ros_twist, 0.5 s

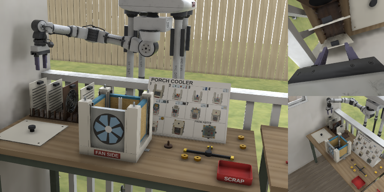R 584 -522 275, 1 0 -100, 100 -6 1, 54. Base. Camera 2147 493 658, -93 -25 -29, -27 96 3

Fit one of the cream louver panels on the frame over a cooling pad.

twist: {linear: {x: -0.017, y: -0.026, z: -0.032}, angular: {x: 0.00, y: 0.01, z: 0.07}}
gripper: {position: 0.054}
cmd_vel: {linear: {x: 0.000, y: 0.000}, angular: {z: 0.000}}
